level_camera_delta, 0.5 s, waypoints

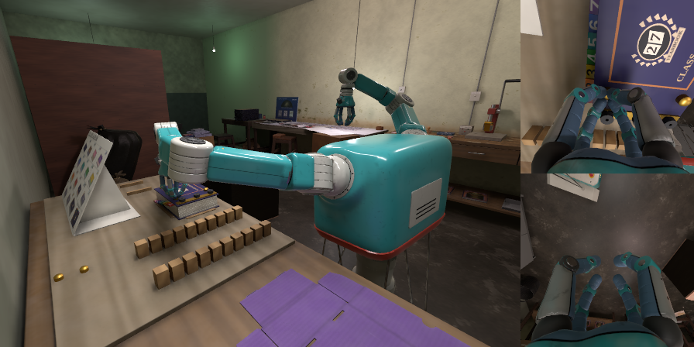R 405 136 1228, 1 100 0, -15 0 99, 28, tips 0 -21 123, 21 0 123, 0 21 124, -21 0 123. L -302 326 807, 1 100 2, -6 -2 100, 5, tips 0 8 122, 10 0 123, 0 -10 123, -10 0 123. Base. Camera 410, 0 30 95, 100 1 0

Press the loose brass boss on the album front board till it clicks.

R499500500500500500501t500500500i500500500m500499500r500500500 L500513500500500500495t500498498i492500495m500508496r508500496 B500500500
